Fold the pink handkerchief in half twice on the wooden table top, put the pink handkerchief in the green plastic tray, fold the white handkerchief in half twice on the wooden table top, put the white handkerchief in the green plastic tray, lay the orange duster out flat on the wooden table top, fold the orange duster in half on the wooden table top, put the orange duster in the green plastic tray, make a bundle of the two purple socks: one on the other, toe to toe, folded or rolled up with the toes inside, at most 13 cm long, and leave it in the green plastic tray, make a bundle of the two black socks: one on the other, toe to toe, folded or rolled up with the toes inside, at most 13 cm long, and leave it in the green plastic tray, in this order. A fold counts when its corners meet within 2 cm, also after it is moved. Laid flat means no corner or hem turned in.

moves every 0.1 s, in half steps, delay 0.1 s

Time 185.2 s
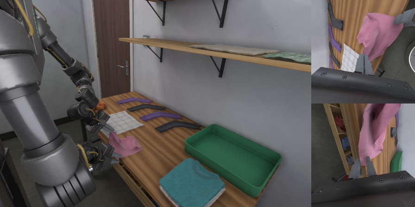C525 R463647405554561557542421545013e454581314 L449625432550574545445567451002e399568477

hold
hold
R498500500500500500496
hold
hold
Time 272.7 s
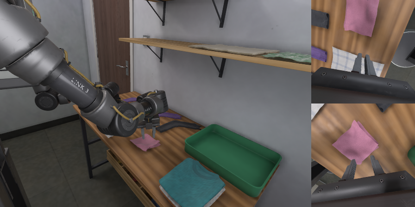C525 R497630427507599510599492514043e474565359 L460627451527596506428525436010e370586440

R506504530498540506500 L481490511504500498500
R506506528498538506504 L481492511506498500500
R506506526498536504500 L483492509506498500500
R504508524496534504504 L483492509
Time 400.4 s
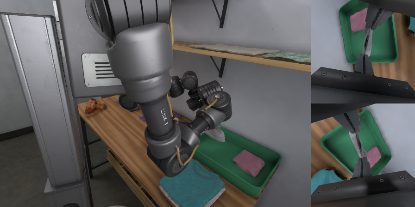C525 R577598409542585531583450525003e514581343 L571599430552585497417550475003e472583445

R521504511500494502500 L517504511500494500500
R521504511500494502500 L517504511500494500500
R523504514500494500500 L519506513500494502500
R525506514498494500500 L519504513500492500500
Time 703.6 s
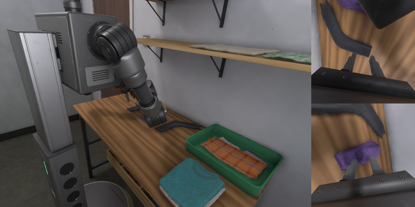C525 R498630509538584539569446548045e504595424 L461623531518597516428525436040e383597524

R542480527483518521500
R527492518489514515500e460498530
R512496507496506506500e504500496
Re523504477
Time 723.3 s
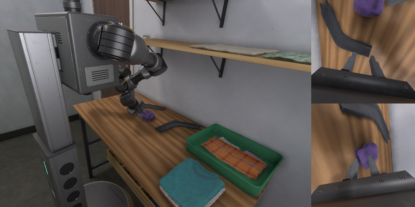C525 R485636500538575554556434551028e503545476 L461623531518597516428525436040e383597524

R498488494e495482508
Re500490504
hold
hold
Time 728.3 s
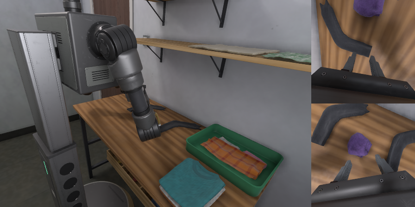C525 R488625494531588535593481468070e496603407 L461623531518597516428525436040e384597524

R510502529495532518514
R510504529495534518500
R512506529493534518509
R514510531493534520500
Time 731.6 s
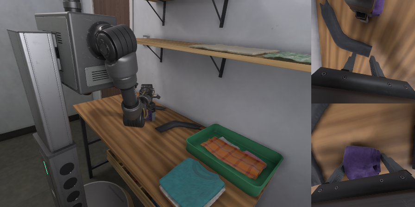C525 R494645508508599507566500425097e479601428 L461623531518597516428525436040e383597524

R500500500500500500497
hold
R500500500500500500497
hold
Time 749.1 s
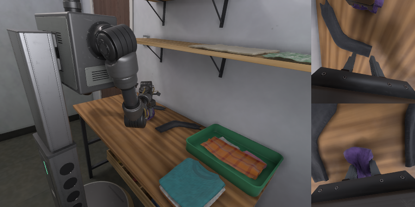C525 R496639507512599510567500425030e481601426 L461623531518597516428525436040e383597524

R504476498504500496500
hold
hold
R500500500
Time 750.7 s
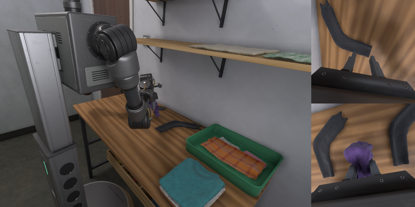C525 R501624506520596518567500425030e486601424 L461623531518597516428525436040e383597524

R541472491503500490500
R549472487503500490500
R557472486503500490500
R567474482505500488500
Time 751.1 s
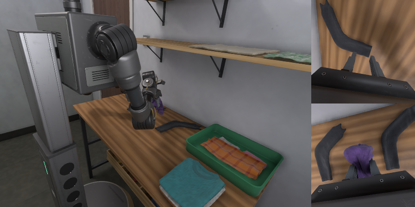C525 R509618504527594521567498425030e491600422 L461623531518597516428525436040e383597524

R576474479505500488500
R582476471505500486500
R584478465505500486500
R583482457505498486500
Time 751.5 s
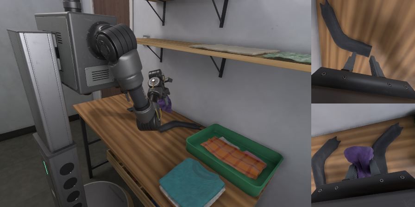C525 R523613500534591524566495425030e498600418 L461623531518597516428525436040e383597524

R579484451503498486500
R574486443501500488500
R574488435499500492500
R577490431498500494500
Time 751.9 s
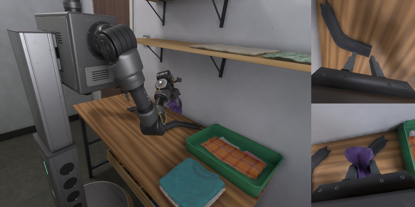C525 R540610490542587526566491426030e503600409 L461623531518597516428525436040e383597524

R579492427498500494500
R581492421498500494500
R581494419498500494500
R579494419498500494500
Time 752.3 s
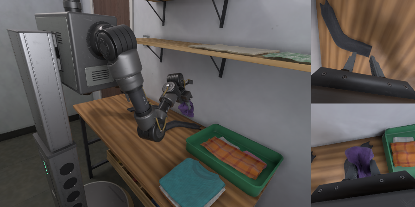C525 R556608475545585526566487426030e500602403 L461623531518597516428525436040e383597524

R577494419496500494500
R573496419496502496500
R569498416494502498500
R560500416492502501500e499498522
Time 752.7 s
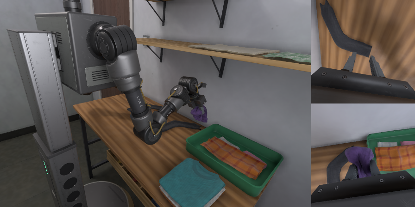C525 R572607459548584524566484426030e496603403 L461623531518597516428525436040e383597524

R550502411492502505500e507496520
R540502406492504505500e511494513
R532502404490504505500e516496499
R524502403490502507500e519496487
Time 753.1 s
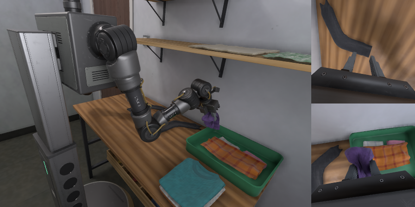C525 R583607438546587519565482426030e497602408 L461623531518597516428525436040e384597524

R520502407492502507500
R516502413492502505500
R511504419492502505500
R509504426492502505500
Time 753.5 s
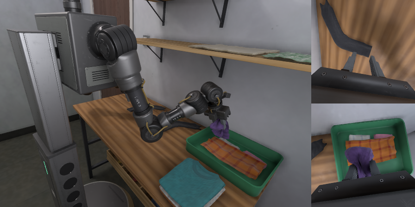C525 R587608422542590514565481427030e499602406 L461623531518597516428525436040e383597524

R508504432494502506500
R508504440494502506500
R507506446494502506500
R505514452494502508500
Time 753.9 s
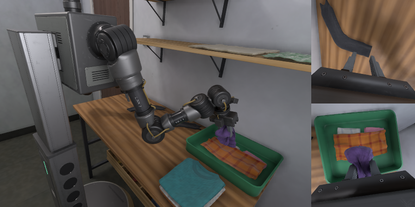C525 R589609408539592509565480427030e502601403 L461623531518597516428525436040e383597524

R505520456495504510500
R503526460495504510500
R500530462495502510500
R498534464495502510500
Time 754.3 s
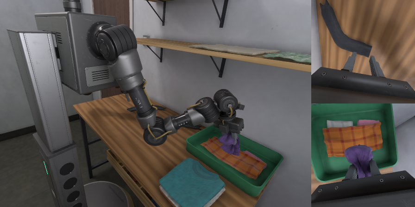C525 R590612399533594505565481426030e505601399 L461623531518597516428525436040e383597524

R500530468495502508500
R499518480
hold
R500500500
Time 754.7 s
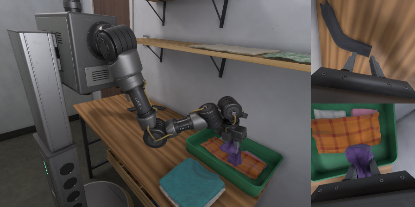C525 R590618393528596502565483426030e505601396 L461623531518597516428525436040e384597524

hold
hold
hold
hold
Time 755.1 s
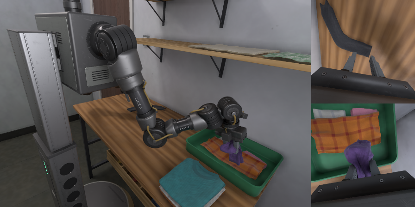C525 R590618393529596502565482426030e505601396 L461623531518597516428525436040e383597524

hold
hold
hold
hold
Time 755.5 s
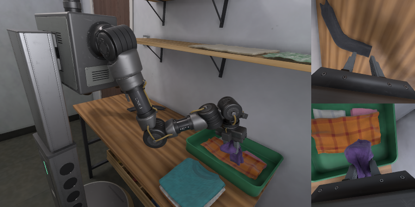C525 R590618393529596502565482426030e505601396 L461623531518597516428525436040e383597524

hold
hold
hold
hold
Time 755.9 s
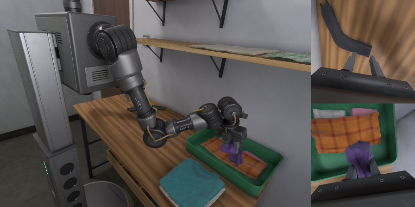C525 R590618393529596502565482426030e505601396 L461623531518597516428525436040e383597524

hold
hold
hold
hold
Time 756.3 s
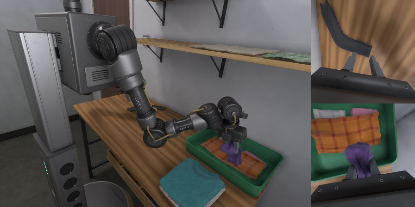C525 R590618393529596502565482426030e505601396 L461623531518597516428525436040e383597524

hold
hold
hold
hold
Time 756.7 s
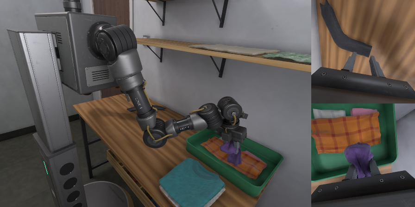C525 R590618393529596502565482426030e505601396 L461623531518597516428525436040e383597524

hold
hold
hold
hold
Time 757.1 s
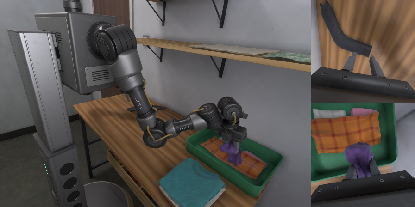C525 R590618393529596502565482426030e505601396 L461623531518597516428525436040e383597524

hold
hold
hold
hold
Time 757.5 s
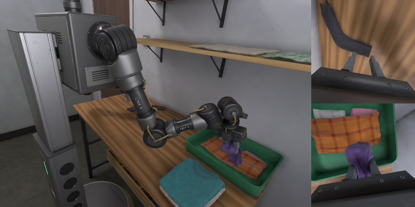C525 R590618393529596502565482426030e505601396 L461623531518597516428525436040e383597524

R494504496498500504500
R489506491498500506500
R487510487498502506500
R487512487498502506500
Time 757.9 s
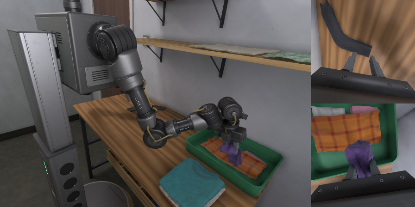C525 R589619392526596501566483426030e505601395 L461623531518597516428525436040e383597524

R487516487495502508500
R487518489494502508500
R489522489495502510500
R491526491497500510500
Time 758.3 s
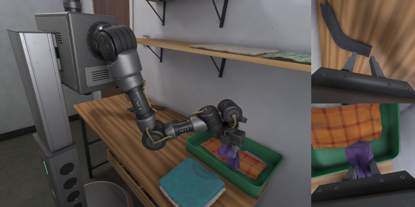C525 R586622390522598498565484426030e503601392 L461623531518597516428525436040e383597524

R496530496499500510500
R500534500499500510500
R509534509501502510500
R517530517503502508500
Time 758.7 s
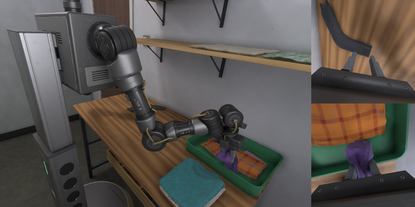C525 R585628389515599497566488426030e504601391 L461623531518597516428525436040e383597524

R521528521504500506500
R521526521502500504500
R521522519502500504500
R519520517502500504500
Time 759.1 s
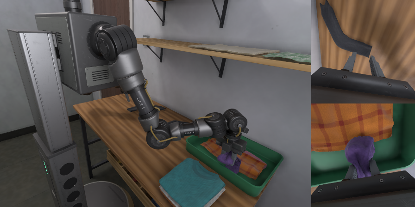C525 R589634392510600499566492425030e508599393 L461623531518597516428525436040e383597524

R517518515502500504500
R513520513502500504500
R511518511
R509516509500500502500
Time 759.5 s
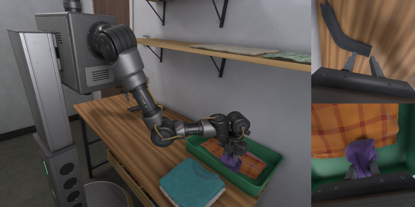C525 R593639395507600500566495425030e512597394 L461623531518597516428525436040e383597524

R508514506500500502500
R508512506
hold
R502502502
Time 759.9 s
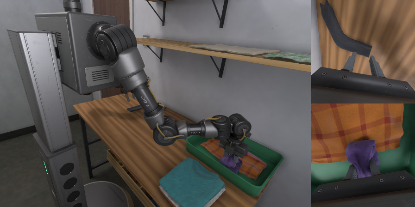C525 R594642397505600500566496425030e514596395 L461623531518597516428525436040e383597524

R500500500500500500500
hold
hold
hold
R500498500
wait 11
R504500500
R506498498
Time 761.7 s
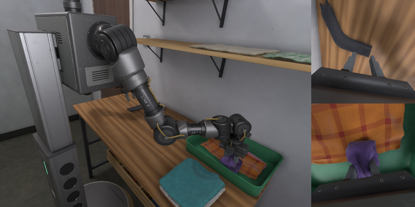C525 R594642397505600500566497425030e514596395 L461623531518597516428525436040e383597524

R510498499502500502500
R512498497
R514500497502500504500
R512502495502500504500
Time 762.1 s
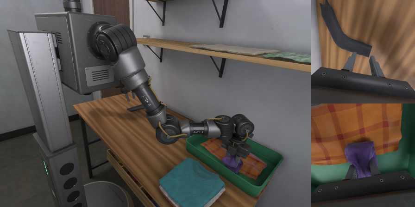C525 R597642397503600501566498425030e518594395 L461623531518597516428525436040e383597524

R512504497
R508504497500500502500
hold
hold
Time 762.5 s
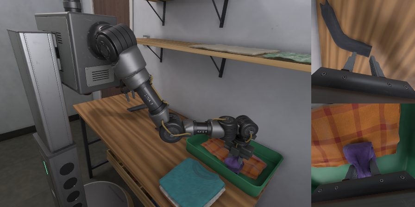C525 R599642396502600501567500425030e520593395 L461623531518597516428525436040e383597524

hold
hold
R500500500
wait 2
R500500500500500500512
hold
R500498500
hold
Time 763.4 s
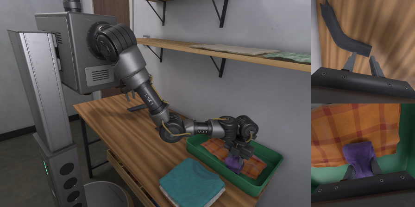C525 R599643396501600501567500425042e520592395 L461623531518597516428525436040e383597524

R500498500500500500510
hold
hold
hold
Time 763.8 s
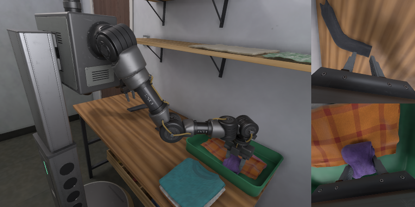C525 R599642396501600501567500425052e520592395 L461623531518597516428525436040e383597524

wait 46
R500498500500500500510
hold
hold
hold
hold
hold
R500498500500500500510
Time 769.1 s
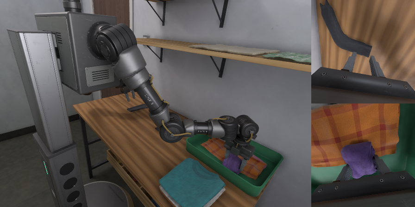C525 R599642396501600501567500425062e520592395 L461623531518597516428525436040e383597524

hold
hold
hold
R500498500500500500510
hold
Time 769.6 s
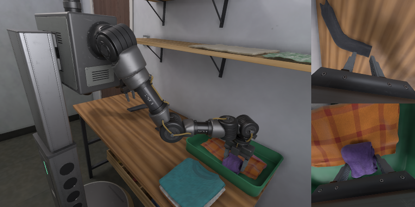C525 R599642396501600501567500425072e521592395 L461623531518597516428525436040e383597524

hold
hold
R498498500500500500508
hold
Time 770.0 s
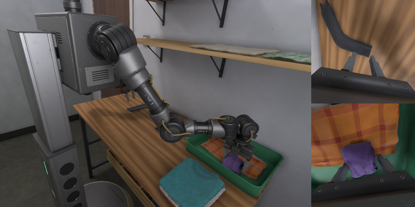C525 R599642396501600501567500425089e521592395 L461623531518597516428525436040e383597524

hold
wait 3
R500490500500500498500
R500478500500500496500
R500468500501500492500
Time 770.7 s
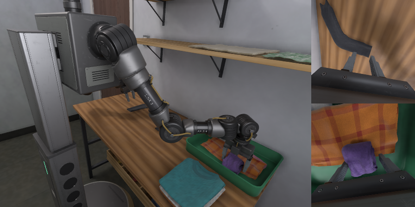C525 R599640396502600501567499425090e520593395 L461623531518597516428525436040e383597524

R498462500503500490500
R498454500503500488500
R498450500501500486500
R496452500501500486500
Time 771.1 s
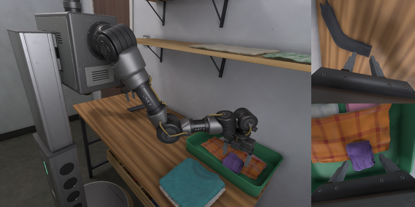C525 R599632396510600503566496425090e518594395 L461623531518597516428525436040e383597524

R496458500503500486500
R496466500503498488500
R496474500501498492500
R496486500
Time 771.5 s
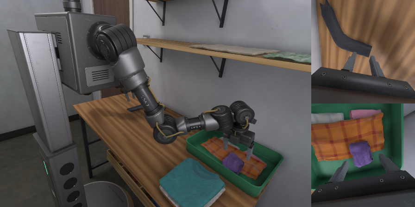C525 R598624396519598504566490426090e515596397 L461623531518597516428525436040e384597524

hold
R500500500
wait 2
R495492516502500496496
R490486531505498492493
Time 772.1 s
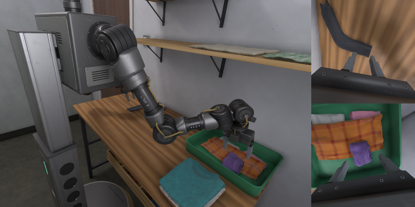C525 R598623396519598504566490426090e514596397 L461623531518597516428525436040e383597524

R487482543507498490500
R487482543507496490489
R487480545507496490500
R485482547507496490489
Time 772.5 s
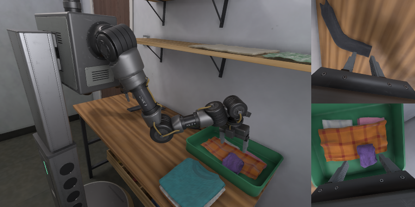C525 R595620403525596508567489426085e510598401 L461623531518597516428525436040e383597524

R485482551507496488500
R480486555507496488496
R478490559507496488500
R476494563509496491500
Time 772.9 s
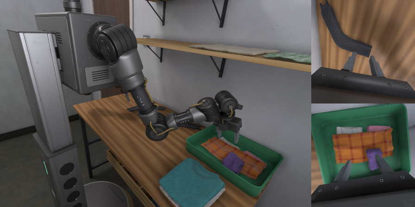C525 R592616413532594513568487428070e505600406 L461623531518597516428525436040e384597524

R476496567508496493500
R473498570506496494496
R469500576506496496500
R465502582508494497500
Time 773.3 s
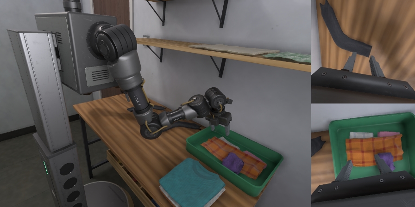C525 R587615427537591518569486429066e498601411 L461623531518597516428525436040e384597524

R462500586508494497500
R462500590508494495496
R458500596508494495500
R454500595508494497500
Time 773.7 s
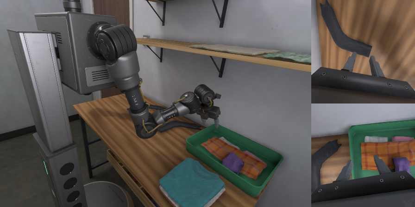C525 R580615444539589524571488431062e492603413 L461623531518597516428525436040e384597524

R450498595506494498500
R448500595506494498496 L500500500498500502500
R442504596504492502500 L500502500
R440506596502492506500 L500504500498500502500
